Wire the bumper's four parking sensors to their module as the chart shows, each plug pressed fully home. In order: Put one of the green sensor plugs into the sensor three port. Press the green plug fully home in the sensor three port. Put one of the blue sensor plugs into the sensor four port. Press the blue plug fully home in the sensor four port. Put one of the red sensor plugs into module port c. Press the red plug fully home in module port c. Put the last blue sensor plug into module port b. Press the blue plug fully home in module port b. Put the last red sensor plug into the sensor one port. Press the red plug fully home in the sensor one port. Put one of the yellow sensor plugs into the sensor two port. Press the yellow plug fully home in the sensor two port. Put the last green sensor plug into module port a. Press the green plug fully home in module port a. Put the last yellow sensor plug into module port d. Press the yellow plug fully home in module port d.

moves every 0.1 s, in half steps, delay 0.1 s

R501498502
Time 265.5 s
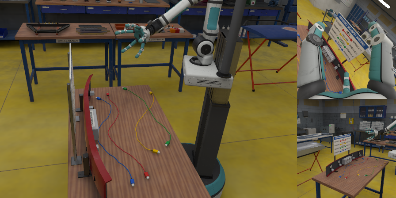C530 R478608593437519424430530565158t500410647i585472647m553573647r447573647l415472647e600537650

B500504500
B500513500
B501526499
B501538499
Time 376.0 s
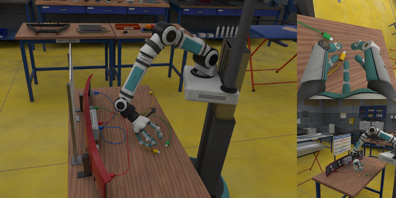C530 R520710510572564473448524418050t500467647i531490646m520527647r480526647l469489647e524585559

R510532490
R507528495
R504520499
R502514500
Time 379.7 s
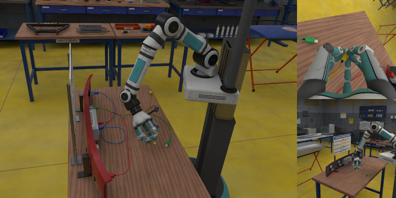C530 R514703505548564440413524456018t500482643i513496641m509512641r493518643l484490643e527573568

R482490500500554502500
R482492498500556502500
R482492498500556500500
R482494498500554500500
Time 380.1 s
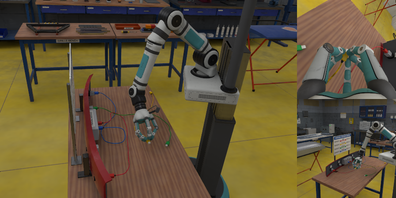C530 R510702504524564427403524490018t500482643i513496641m509512641r493518643l484490643e530568570

R482494498500554500500
R480494496502554500500
R479494495502556500500
R477494495500556502500
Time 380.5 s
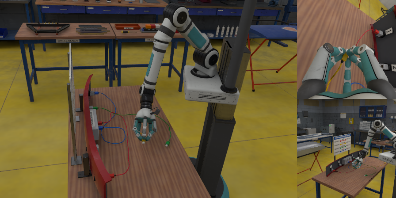C530 R504701503494565424407524528018t500482643i513496641m509512641r493518643l484490643e536564569

R477496495500556502500
R475498494500556500500
R473498494500556500500
R471498493500554502500
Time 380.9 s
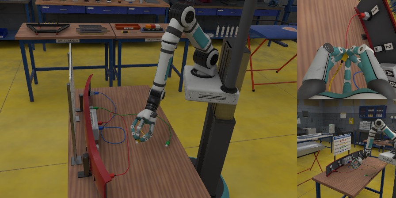C530 R498701502464565433426524563018t500482643i513496641m509512641r493518643l484490643e542562563

R467498491500554502500
R464498488500554502500
R460500487500552500500
R448504484500552500500
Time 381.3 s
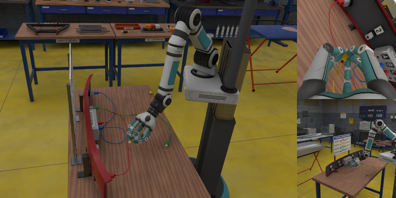C530 R490701501441565453457524587018t500482643i513496641m509512641r493518643l484490643e548564555

R438506484500550500500
R430510482500540500500
R422514481500528502500
R428514484500516502500
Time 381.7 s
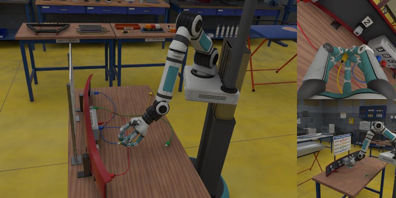C530 R477703498429566475488524596018t500482643i513496641m509512641r493518643l484490643e548570549

R445510488
R465506492
R480502496
R490500500
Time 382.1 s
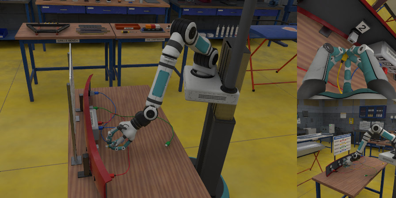C530 R464707495427566480495524597018t500482643i513496641m509512641r493518643l484490643e542577546

R496498501
hold
hold
hold
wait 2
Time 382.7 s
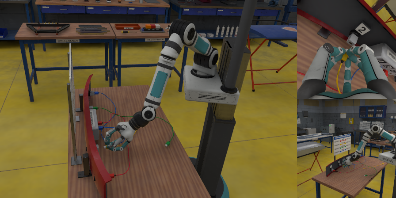C530 R463707494427566480495524597018t500482643i513496641m509512641r493518643l484490643e542577546

hold
R496498499
R488498497500502498500
R482498498501504496500
R480498498501504496500
R484498498
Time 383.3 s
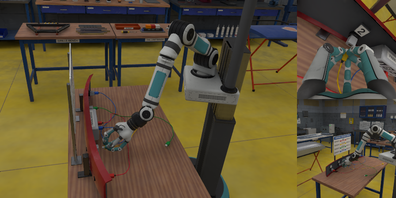C530 R460707494428567482497523597018t500482643i513496641m509512641r493518643l484490643e540579547

R488496497500502500500
R492496498
R494498499
R494498501
